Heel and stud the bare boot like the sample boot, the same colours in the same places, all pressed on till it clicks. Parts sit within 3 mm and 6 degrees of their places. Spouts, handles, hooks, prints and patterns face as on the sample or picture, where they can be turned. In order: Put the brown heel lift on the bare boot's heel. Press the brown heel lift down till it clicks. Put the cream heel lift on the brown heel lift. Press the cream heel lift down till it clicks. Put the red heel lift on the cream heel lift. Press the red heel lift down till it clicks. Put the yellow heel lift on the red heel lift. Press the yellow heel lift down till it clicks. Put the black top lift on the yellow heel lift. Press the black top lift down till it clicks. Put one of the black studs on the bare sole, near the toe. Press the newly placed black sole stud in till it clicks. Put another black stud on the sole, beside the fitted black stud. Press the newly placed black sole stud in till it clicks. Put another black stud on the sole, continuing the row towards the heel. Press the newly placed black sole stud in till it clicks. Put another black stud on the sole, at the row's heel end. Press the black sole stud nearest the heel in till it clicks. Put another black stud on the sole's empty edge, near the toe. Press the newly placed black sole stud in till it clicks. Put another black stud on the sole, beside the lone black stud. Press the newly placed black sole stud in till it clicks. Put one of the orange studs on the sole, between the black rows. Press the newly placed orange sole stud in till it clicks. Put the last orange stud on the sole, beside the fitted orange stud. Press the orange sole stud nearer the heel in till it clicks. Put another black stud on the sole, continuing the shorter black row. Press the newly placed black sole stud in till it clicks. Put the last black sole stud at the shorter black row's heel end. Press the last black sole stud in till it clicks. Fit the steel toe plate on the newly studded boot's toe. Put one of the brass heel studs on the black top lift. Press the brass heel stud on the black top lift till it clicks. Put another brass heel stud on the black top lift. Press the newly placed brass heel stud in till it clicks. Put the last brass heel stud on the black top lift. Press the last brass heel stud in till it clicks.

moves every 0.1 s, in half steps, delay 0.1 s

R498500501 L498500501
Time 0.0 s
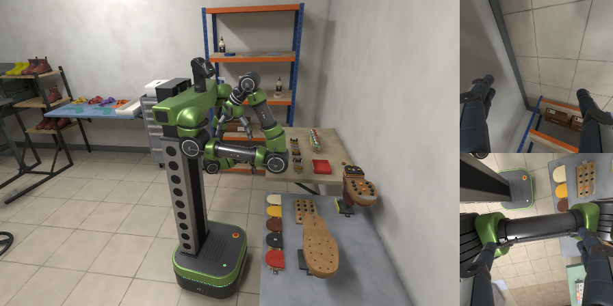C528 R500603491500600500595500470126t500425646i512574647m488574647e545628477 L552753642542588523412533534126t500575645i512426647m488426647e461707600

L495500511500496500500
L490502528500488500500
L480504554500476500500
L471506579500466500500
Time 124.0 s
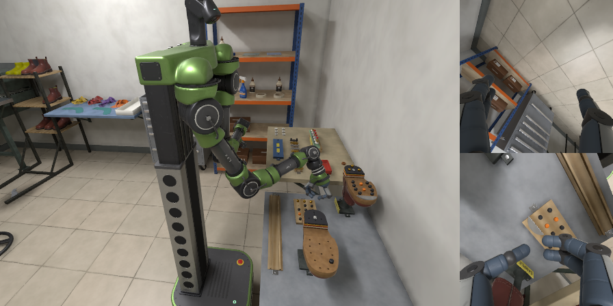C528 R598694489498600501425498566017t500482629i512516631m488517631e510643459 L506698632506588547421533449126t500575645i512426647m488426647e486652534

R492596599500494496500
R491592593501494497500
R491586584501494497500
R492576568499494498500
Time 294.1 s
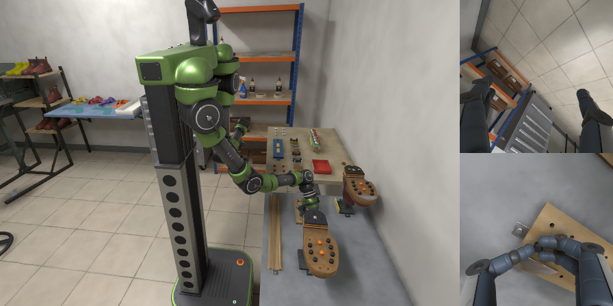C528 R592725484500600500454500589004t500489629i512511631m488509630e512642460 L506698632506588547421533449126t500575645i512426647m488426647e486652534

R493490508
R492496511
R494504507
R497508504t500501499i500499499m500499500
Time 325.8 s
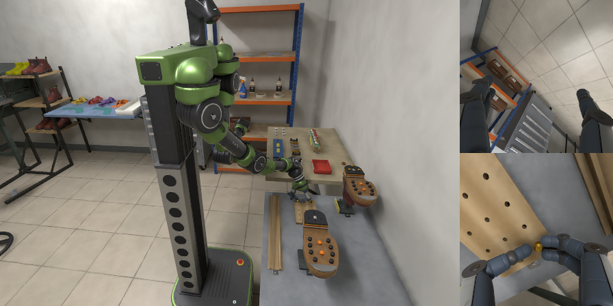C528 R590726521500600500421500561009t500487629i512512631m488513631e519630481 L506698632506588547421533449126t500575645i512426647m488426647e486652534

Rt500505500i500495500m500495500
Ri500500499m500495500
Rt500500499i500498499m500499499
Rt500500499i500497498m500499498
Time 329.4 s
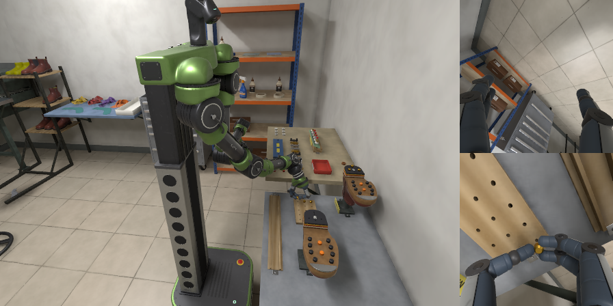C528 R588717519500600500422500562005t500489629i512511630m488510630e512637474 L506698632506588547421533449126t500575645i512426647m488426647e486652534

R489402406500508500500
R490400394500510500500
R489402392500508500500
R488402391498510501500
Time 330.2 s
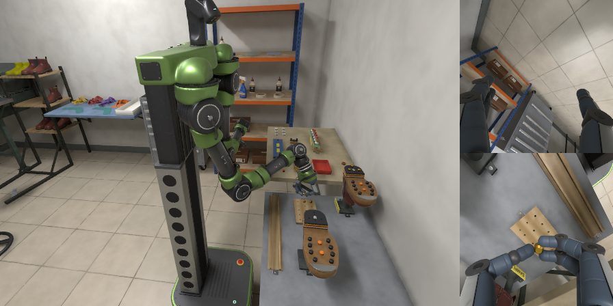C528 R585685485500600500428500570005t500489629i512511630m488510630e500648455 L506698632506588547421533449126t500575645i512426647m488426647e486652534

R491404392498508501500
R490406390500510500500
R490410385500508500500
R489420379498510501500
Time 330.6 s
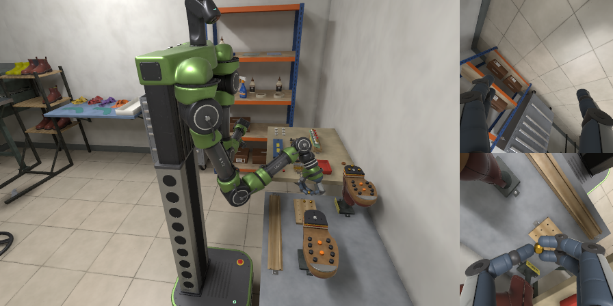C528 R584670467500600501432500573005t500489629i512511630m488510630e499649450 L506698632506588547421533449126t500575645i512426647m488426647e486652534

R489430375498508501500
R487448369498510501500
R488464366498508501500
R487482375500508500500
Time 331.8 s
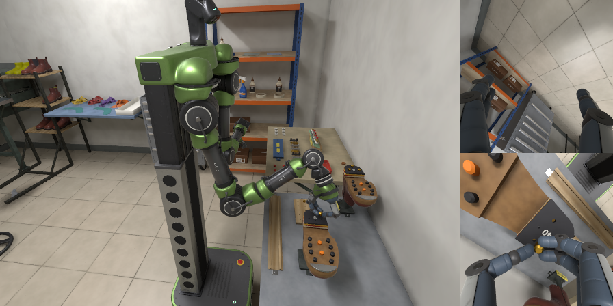C528 R581663426500600500439500580005t500489629i512511630m488510630e495651439 L506698632506588548421533449126t500575645i512426647m488426647e486652534

hold
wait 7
R501504493
R502510486
R502512486
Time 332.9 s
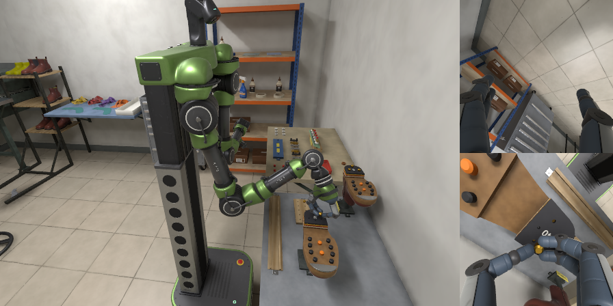C528 R581664426500600500439500580005t500489629i512511630m488510630e495651439 L506698632506588548421533449126t500575645i512426647m488426647e486652534

R502510490
R500508496
R499506498
R497506499
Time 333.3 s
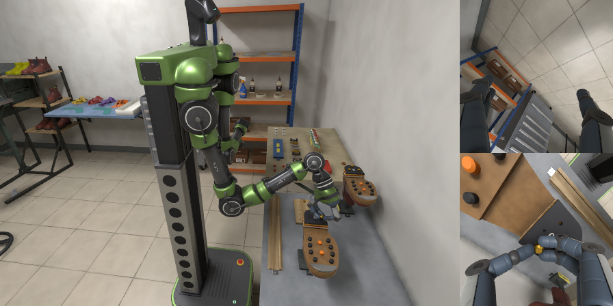C528 R582666424500600500439500580005t500489629i512511630m488510630e495651439 L506698632506588548421533449126t500575645i512426647m488426647e486652534

R498504501
R498504501
hold
hold
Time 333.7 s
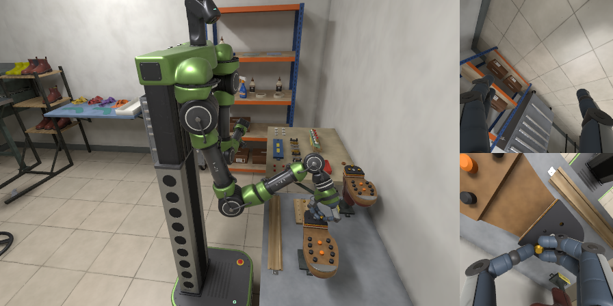C528 R582667424500600500439500580005t500489629i512511630m488510630e495651439 L506698632506588548421533449126t500575645i512426647m488426647e486652534

hold
R497502499i500499500
Rt500500501i500500501m500500501
Rt500498500i500502500m500502500
Rt500497500i500503500m500503500
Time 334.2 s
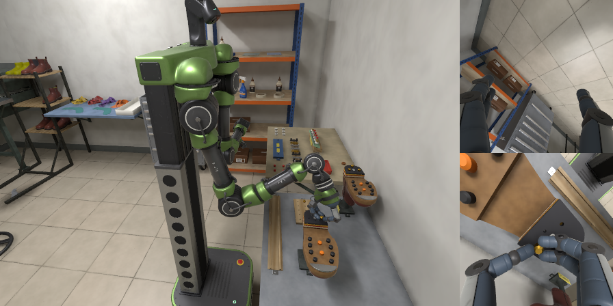C528 R582667424500600500439500580005t500489629i512511630m488510630e494651439 L506698632506588548421533449126t500575645i512426647m488426647e486652534

Rt500495500i500505500m500505500
R497498499i500504500
R497494499i500502500
R497488499503500501500t500494501i500503500m500504500
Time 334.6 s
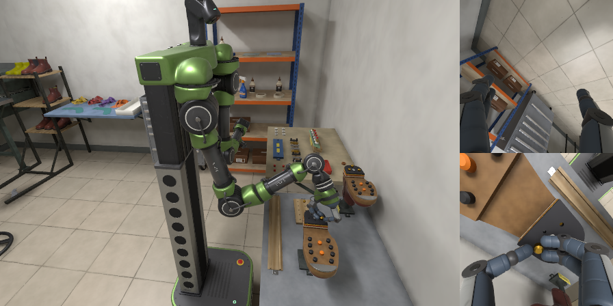C528 R582667424500600500439500580013t500485628i512516630m488515630e494651439 L506698632506588548421533449126t500575645i512426647m488426647e486652534

R493476508509500505500i500504500m500504500
R487466515517500512500m500504500
R481468525524500517500t500498500
R477478526528500522500
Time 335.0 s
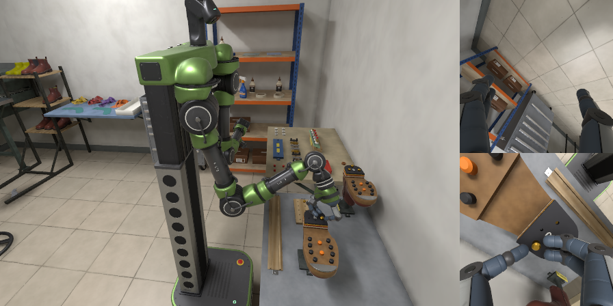C528 R581663426496600505440494579022t500480629i512519630m488519630e498650438 L506698632506588548421533449126t500575645i512426647m488426647e486652534

R483492521525500519500
R489502510518500514500
R495508503511500508500
R497514499
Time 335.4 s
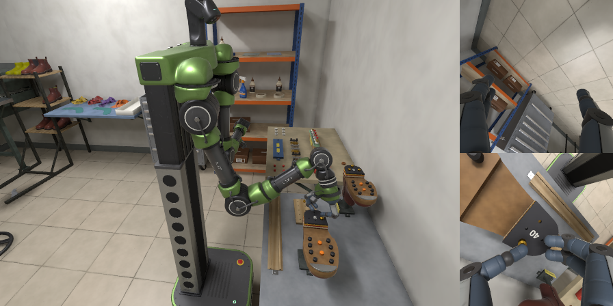C528 R578662429487598517441479578023t500479629i512520630m488519630e502649437 L506698632506588548421533449126t500575645i512426647m488426647e486652534

R499522498
R502530495m500500501
R502538495t500498502
R502540495t500495504
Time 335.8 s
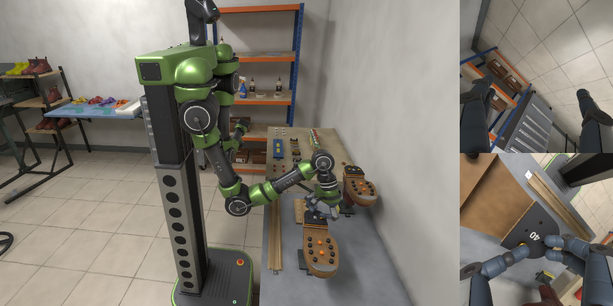C528 R579664429486597519441476577019t500484625i512520630m488520630e501649437 L506698632506588547421533449126t500575645i512426647m488426647e486652534

R499538498t500492507
Rt500489510
Rt500485512
Rt500482514
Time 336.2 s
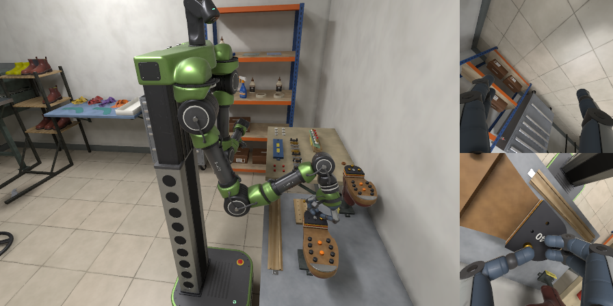C528 R579666427487597519441478578014t500489621i512520630m488520631e501649436 L506698632507588547421533449126t500575645i512426647m488426647e486652534

Rt500479515
Rt500477516
R492518506t500475516
R491500509t500475515
R489490510496498500500t500474513
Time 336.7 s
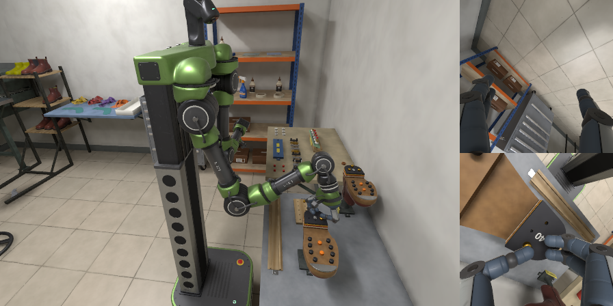C528 R579665428487597518441478578016t500486625i512520630m488520631e502649437 L505698632507588547421533449126t500575645i512426647m488426647e486652534

R491486509484500490500
R496484511480498485500t500496502m500499499
R502482519483496488500t500505498i500498500m500498499
R507484539492488493500t500512495
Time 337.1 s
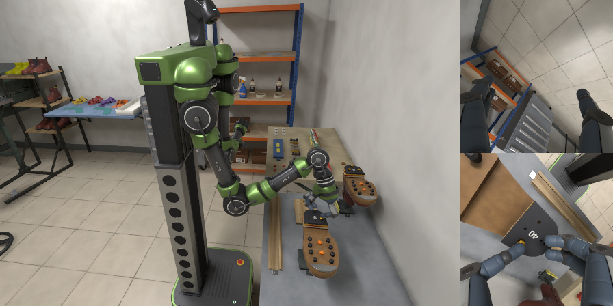C528 R578662430492599510440487579029t500473633i512520630m488519631e499650439 L506698632506588547421533449126t500575645i512426647m488426647e486653534

R512486567496480497500t500509496
R517494596498470496500t500502499i500498500m500498500
R521502619498464496500t500501499i500499500m500499500
R523516628500460496500t500499501
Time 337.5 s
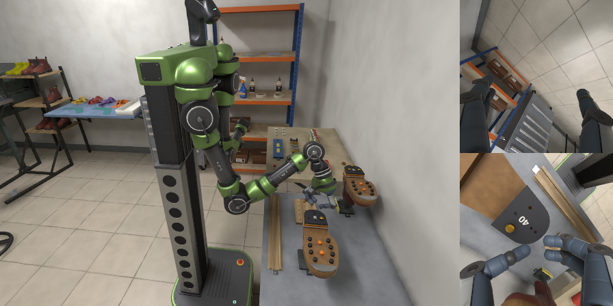C528 R581660441494600507430491571017t500483629i512517630m488517630e500649442 L506698632506588548421533449126t500575645i512426647m488426647e486652534

R523532628500460496500
R523548624500460496500
R523562618500458496500
R522574611501458497500
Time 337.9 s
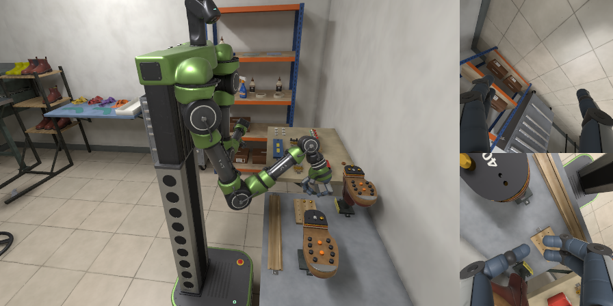C528 R585666462494600504416493553018t500482630i512517630m488517630e500649448 L506698632506588548421533449126t500575645i512426647m488426647e486652534

R519584606501458497500
R518590602500458496500
R518592600502458495500
R518592598502458495500
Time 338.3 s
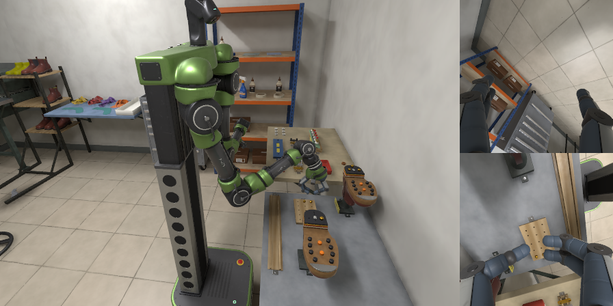C528 R589679480495600502405494532018t500482630i512517630m488517630e500648451 L506698632506588547421533449126t500575645i512426647m488426647e486652534

R518592598502458495500
R518592598500460496500
R520592599500460496500
R519590597500460496500
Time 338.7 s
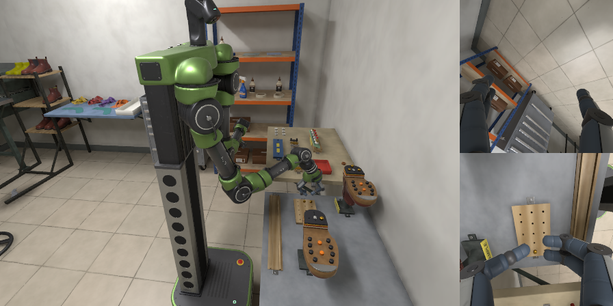C528 R592695497496600501400496508018t500482630i512517630m488517630e503647456 L506698632506588547421533449126t500575645i512426647m488426647e486652534

R519588595502458495500
R517586587502462495500
R514580577502464495500
R512572563500470496500
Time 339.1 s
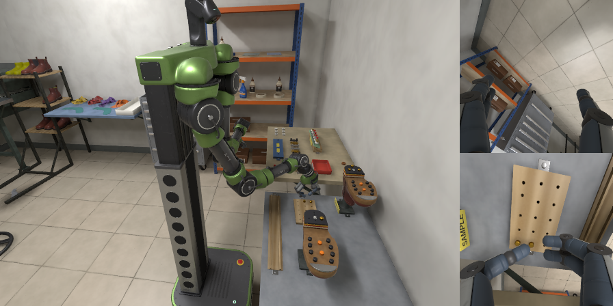C528 R596709512498600500401498486018t500482630i512517630m488517630e508643463 L506698632506588547421533449126t500575645i512426647m488426647e486652534

R508562545500474496500
R504552527501482497500
R502540513
R499526503502494499500
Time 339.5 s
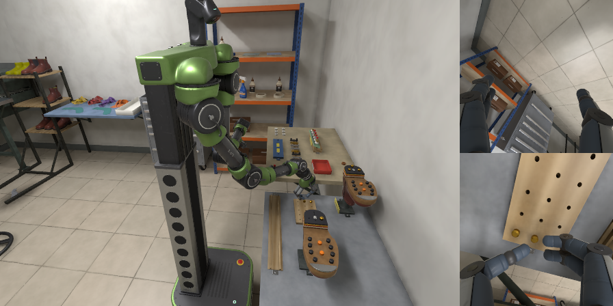C528 R597720520500600499404499472018t500482630i512517630m488517630e513639468 L506698632506588547421533449126t500575645i512426647m488426647e486652534

R500512500
R499504498
hold
hold
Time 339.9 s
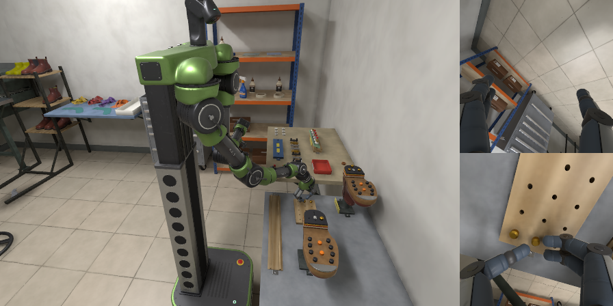C528 R597723520500600500405500470018t500482630i512517630m488517630e514639468 L506698632506588547421533449126t500575645i512426647m488426647e486652534

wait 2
R502504499
R506512499
R506516499
R502518499t500505500i500496501m500497501
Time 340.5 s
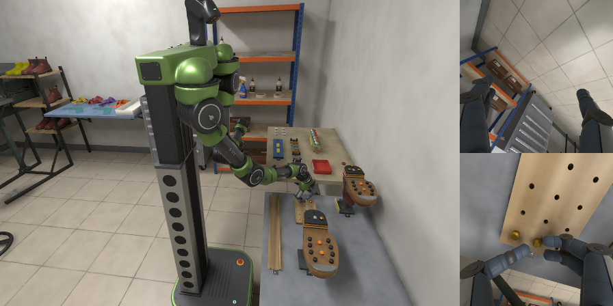C528 R598724520500600500405500470018t500482630i512517630m488517630e515638469 L506698632506588547421533449126t500575645i512426647m488426647e486652534

R500514500m500496501
R499512498t500506499i500495500m500495500
Rt500506500i500495500m500495500
Rt500505500i500495500m500495500
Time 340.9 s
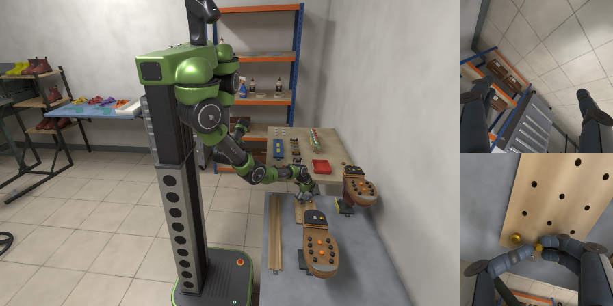C528 R599726521500600500405500470007t500489629i512513631m488512631e517636470 L506698632506588547421533449126t500575645i512426647m488426647e486652534

Rt500504501i500500499m500495500
Rt500500499i500498499m500499499
Rt500501499i500498498m500499498
hold
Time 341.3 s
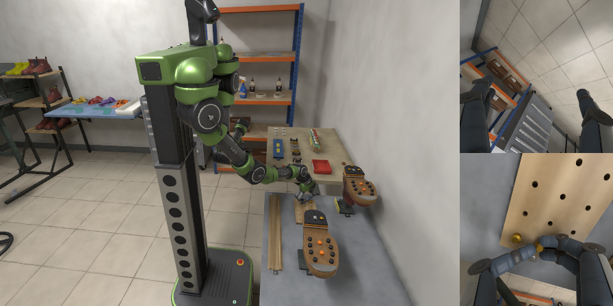C528 R599726521500600500405500470004t500490629i512512631m488511631e517636470 L506698632506588547421533449126t500575645i512426647m488426647e486652534

Rt500502500i500496499m500498499
hold
hold
R495496498
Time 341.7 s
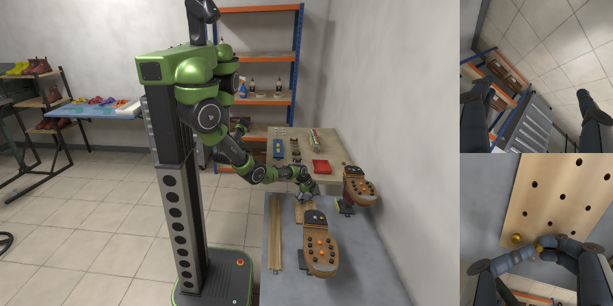C528 R599726521500600500405500470004t500490629i512511631m488511630e517636470 L506698632506588547421533449126t500575645i512426647m488426647e486652534

R495490498
R495486498
R496484497
R491486495
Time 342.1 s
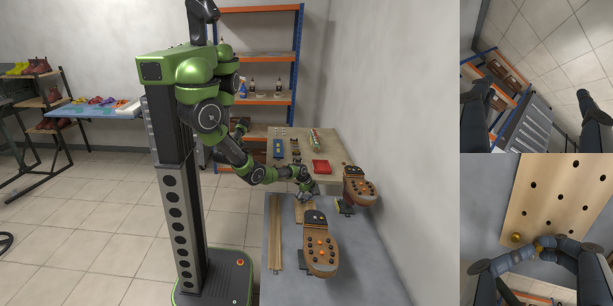C528 R598725521500600500405500470004t500490629i512511631m488511630e516637469 L506698632506588547421533449126t500575645i512426647m488426647e486652534

R488492494
R489500496
R492506497i500498499
R495508498t500501500i500499500m500499500
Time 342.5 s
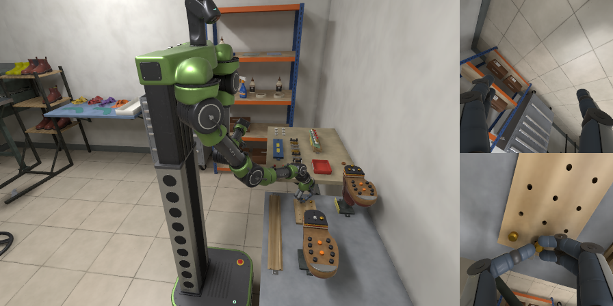C528 R597724520500600500405500470004t500490629i512511631m488511630e514639468 L506698632506588547421533449126t500575645i512426647m488426647e486652534

R497506499t500499500i500501500m500501500
Rt500498500i500502500m500502500
R497504499
hold
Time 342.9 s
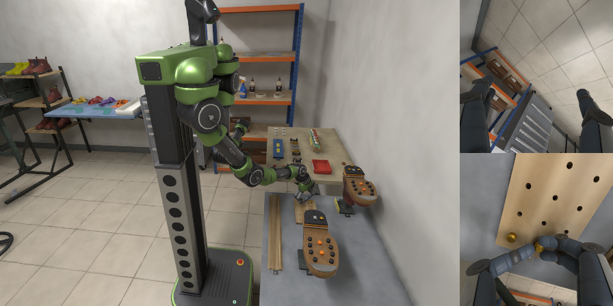C528 R597725520500600500405500470007t500488630i512512631m488512630e514638468 L506698632506588547421533449126t500575645i512426647m488426647e486652534

hold
hold
Rt500504500i500495499m500496500
Rt500505500i500494499m500495500
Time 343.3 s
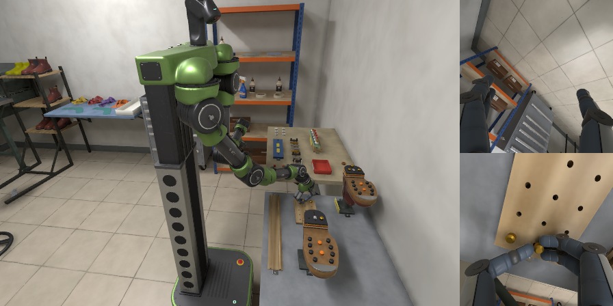C528 R597725520500600500405500470008t500488630i512513631m488513631e514638468 L506698632506588547421533449126t500575645i512426647m488426647e486652534

Rt500503500
Rt500501498i500499499m500499499
Rt500502497
hold
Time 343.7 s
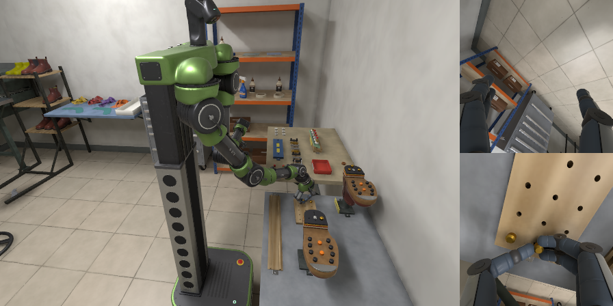C528 R597725520500600500405500470005t500489630i512511631m488511631e514638468 L506698632506588547421533449126t500575645i512426647m488426647e486652534

hold
Rt500502499
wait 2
R504496500
R510494502
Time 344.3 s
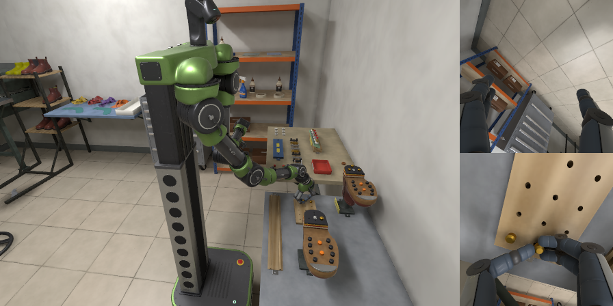C528 R597725520500600500405500470004t500490629i512511631m488511631e514638468 L506698632506588547421533449126t500575645i512426647m488426647e486652534

R510490502
R504488500
R500488500
hold
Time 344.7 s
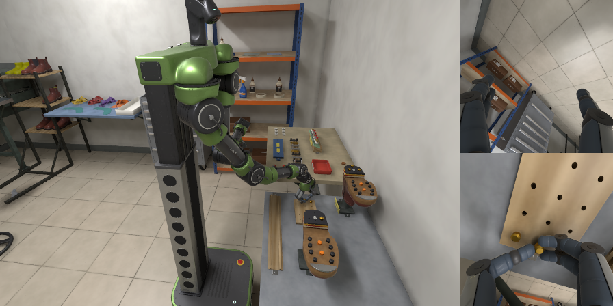C528 R599724520500600500405500470004t500490629i512511631m488511631e515637469 L506698632506588547421533449126t500575645i512426647m488426647e486652534

R497494499
hold
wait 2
R499502498
R499506498
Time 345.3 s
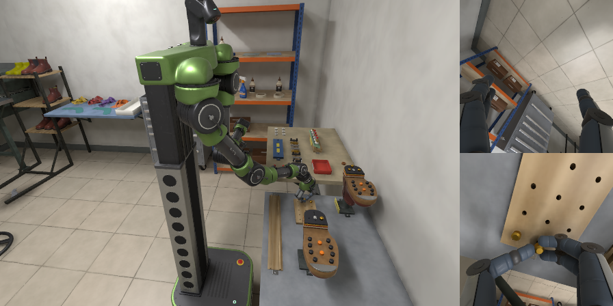C528 R598724521500600500405500470004t500490629i512511631m488511631e515638469 L506698632506588547421533449126t500575645i512426647m488426647e486652534

hold
hold
R497502499
R496504497t500501500m500498498
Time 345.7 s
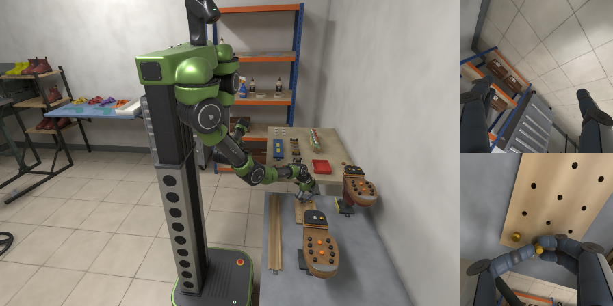C528 R599725521500600500405500470004t500490629i512511631m488511631e516637469 L506698632506588547421533449126t500575645i512426647m488426647e486652534

R496506497
R499506498
R499506498
R499504498
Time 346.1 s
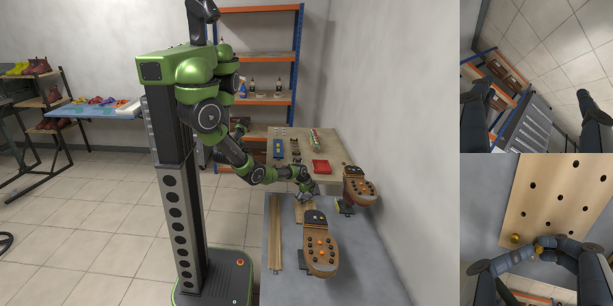C528 R599726520500600500405500470004t500489629i512511631m488511630e516637469 L506698632506588547421533449126t500575645i512426647m488426647e486652534

Rt500501500i500499500m500499500
Rt500499500i500501500m500501500
Rt500497500i500502500m500502500
Rt500495501i500504500m500504500
